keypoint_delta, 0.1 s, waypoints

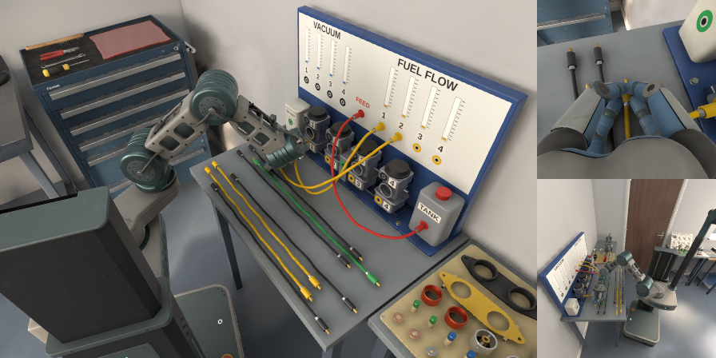R -38 775 925, -24 69 68, 83 51 -22, 10, tips 0 -9 160, 11 0 160, 0 20 157, -21 0 156. Base. Camera 800, -5 70 72, 100 7 0

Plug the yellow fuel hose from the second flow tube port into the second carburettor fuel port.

R502503513509506497492496502t500542463i443500440m500449454r551500455 B500500500
